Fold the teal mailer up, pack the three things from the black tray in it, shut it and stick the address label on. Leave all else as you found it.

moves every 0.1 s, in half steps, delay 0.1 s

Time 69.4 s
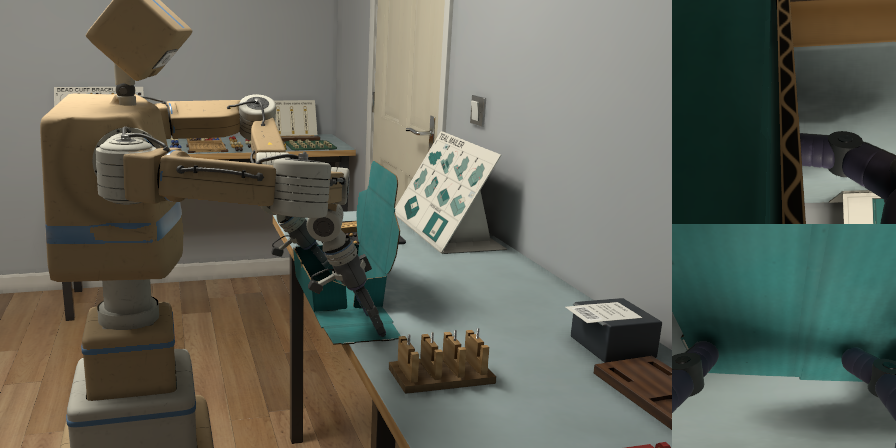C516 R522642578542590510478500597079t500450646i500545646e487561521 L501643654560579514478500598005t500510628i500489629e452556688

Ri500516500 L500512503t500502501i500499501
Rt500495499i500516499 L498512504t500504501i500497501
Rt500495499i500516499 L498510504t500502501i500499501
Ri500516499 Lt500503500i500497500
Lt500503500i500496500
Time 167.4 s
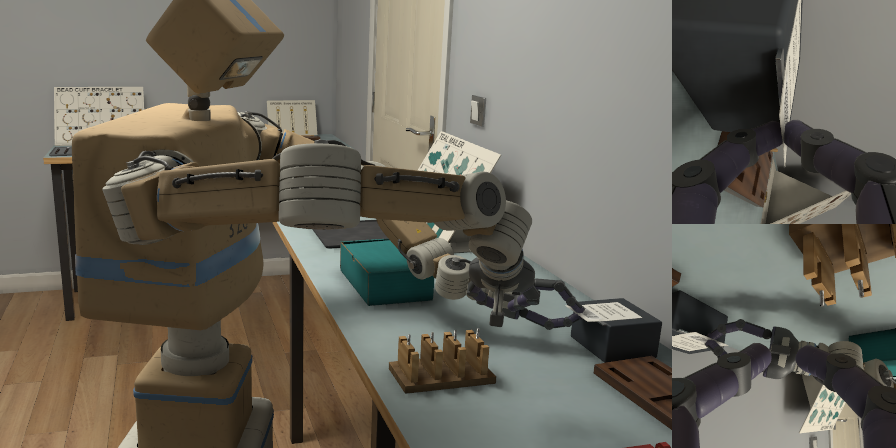C516 R568604509522569569405500531015t500484646i500515647e496543444 L615627556592514465517402504000t500507646i500494646e519583617

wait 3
L494496502
hold
hold
L493478500
L491462501
L487452499
L487446499
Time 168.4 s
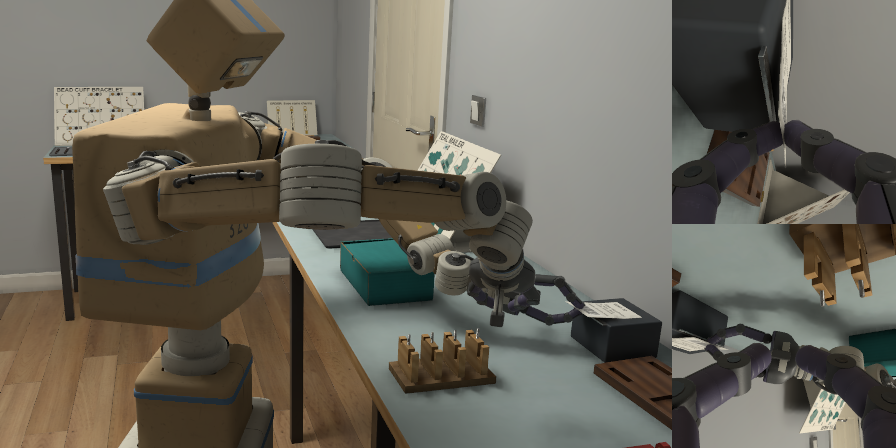C516 R568604509522569569405500531015t500484646i500515647e496543444 L614624556593515465517402504000t500506645i500494646e520580619

L484440499
L479436498500502500500
L461440493500506500500
L439450487500510500500
L412464479499516498500e502462530
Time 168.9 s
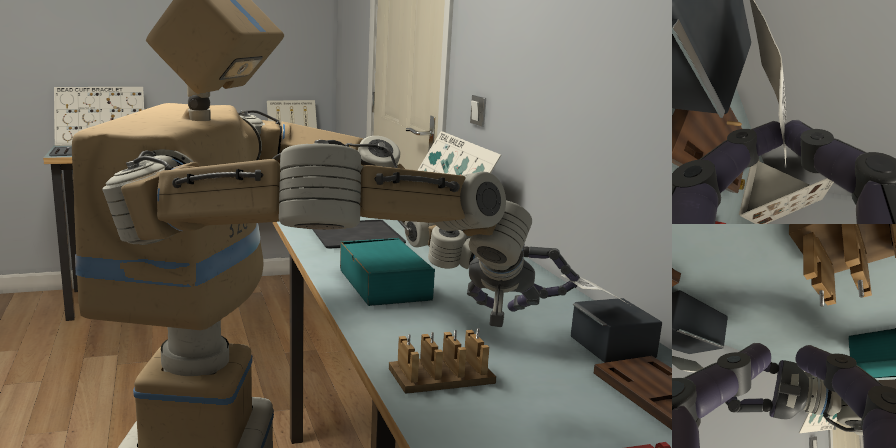C516 R568604509522569569405500531015t500484646i500515647e496543444 L609610555592515464517402504000t500506645i500494646e522570627

L394478475499522498500e499472530
L382484471500526500500e495494535
L379486471500528500500e492514537
L378486469499528498500e490518531
L380486470499526498500e492528523
